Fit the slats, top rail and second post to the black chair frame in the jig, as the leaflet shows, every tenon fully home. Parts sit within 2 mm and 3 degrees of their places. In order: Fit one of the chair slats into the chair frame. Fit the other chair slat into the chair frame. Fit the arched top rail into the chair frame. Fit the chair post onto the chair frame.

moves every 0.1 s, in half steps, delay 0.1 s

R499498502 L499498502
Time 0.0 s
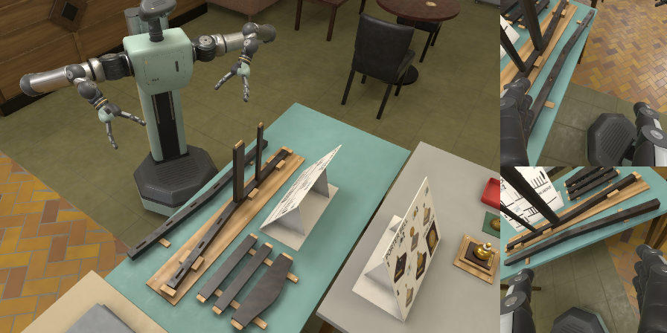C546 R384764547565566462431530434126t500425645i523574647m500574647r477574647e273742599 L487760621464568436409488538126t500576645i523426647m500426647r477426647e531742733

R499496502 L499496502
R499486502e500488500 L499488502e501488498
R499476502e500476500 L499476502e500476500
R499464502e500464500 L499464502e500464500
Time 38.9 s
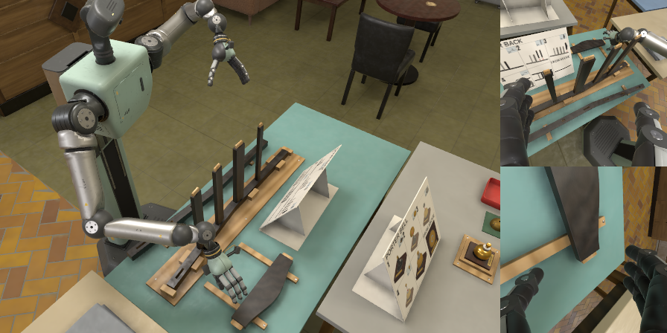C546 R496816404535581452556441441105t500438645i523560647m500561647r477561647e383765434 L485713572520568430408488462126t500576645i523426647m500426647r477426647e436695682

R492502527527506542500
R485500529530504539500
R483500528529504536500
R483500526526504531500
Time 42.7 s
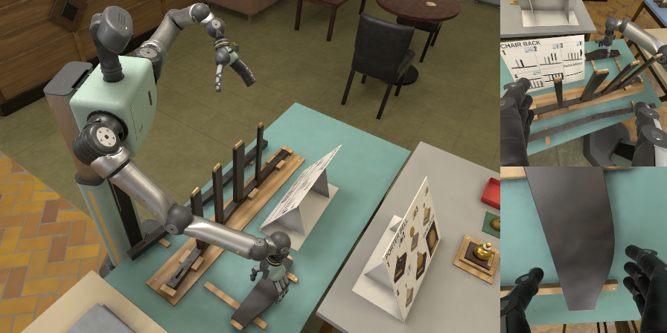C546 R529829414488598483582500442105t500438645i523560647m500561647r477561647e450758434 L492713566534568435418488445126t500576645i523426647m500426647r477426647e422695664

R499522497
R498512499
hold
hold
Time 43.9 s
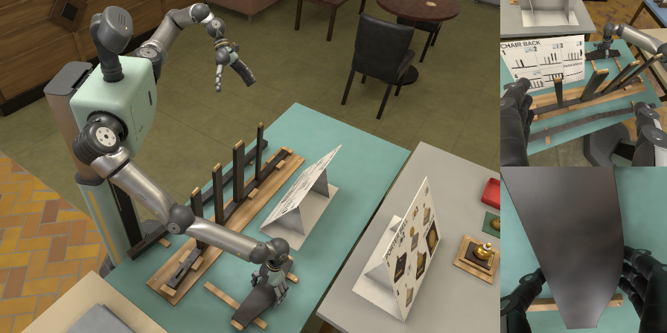C546 R529836414489598483582500442088t500446645i523551647m500552647r477550647e451757434 L492713566534568435418488445126t500576645i523426647m500426647r477426647e422695664

Rt500518501i500492501m500492501r500493501
Rt500532498i500485500m500485500r500486500
Rm500485500
Rt500535495i500480499m500479499r500481499
Rt500535494i500479498
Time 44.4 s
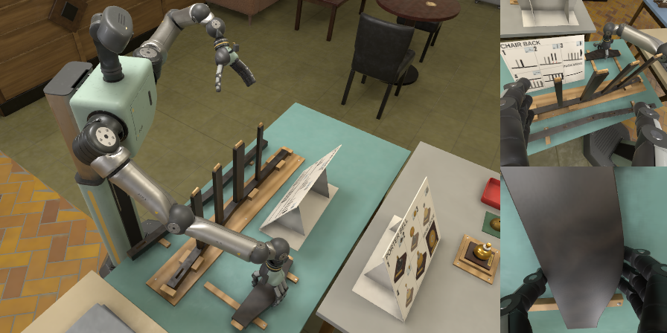C546 R529836414488598483582500442085t500448646i523551647m500551647r477549647e451757434 L492713566534568435418488445126t500576645i523426647m500426647r477426647e422695664

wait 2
R498486499
R497466501
R499444502499502496500
R499426502499504491500
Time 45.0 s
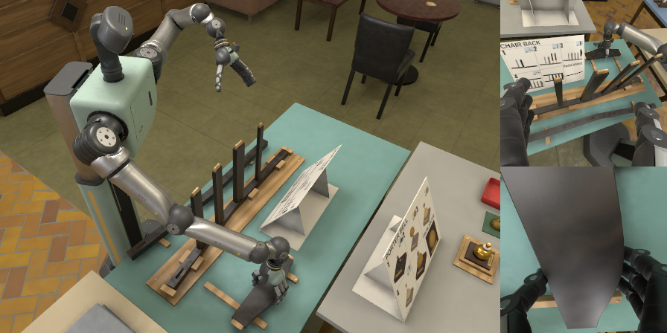C546 R529833414489598483582499442085t500448645i523550647m500551647r477548647e451758434 L493713565533568435418488445126t500576645i523426647m500426647r477426647e422695664

R497430501496512480500
R497446501494520467500
R496468499492522460500
R498476499491524455500
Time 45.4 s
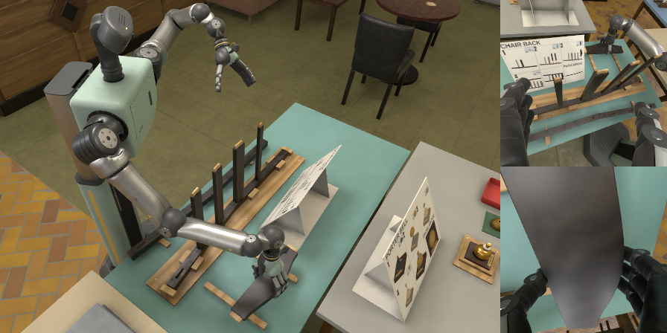C546 R529820414502598480575485436085t500448645i523550647m500551647r477548647e442766437 L492713566534568435418488445126t500576645i523426647m500426647r477426647e422695664

R495480503495524455500
R487478507501520456500
R480474510505518456500
R473468513512518455500e412526481
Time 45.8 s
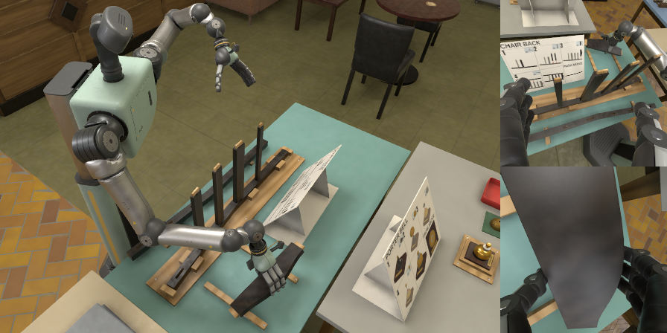C546 R529816414530592474553461425085t500448645i523550647m500551647r477548647e424776433 L492713565533568435418488445126t500576645i523426647m500426647r477426647e422695664

R466464516516516455500e406524492
R461460517521514454500e402524505
R457458518524512455500
R455456517526510458500
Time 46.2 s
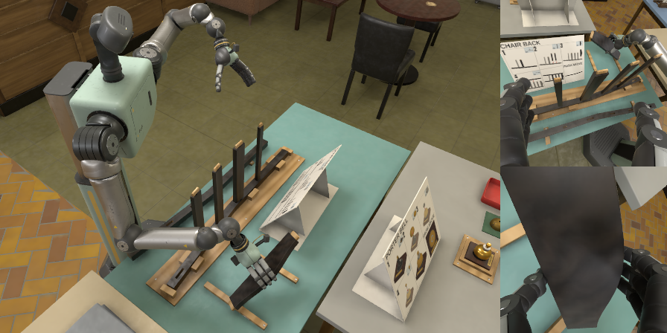C546 R523808417556580479529457415085t500448645i523550647m500551647r477548647e404781431 L492713565533568435418488445126t500576645i523426647m500426647r477426647e422695664

R454458519526508458500e411514543
R454458521528506458500e411508543
R452456521528506458500
R452456521528506458500
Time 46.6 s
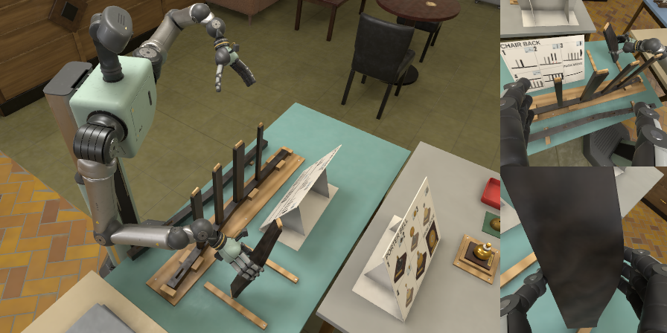C546 R513799421578562489511469406085t500448645i523550647m500551647r477548647e384785440 L492713566533568435418488445126t500576645i523426647m500426647r477426647e423695664

R452458521529506461500
R454460519526506462500
R461464517523506465500
R466470515520504471500
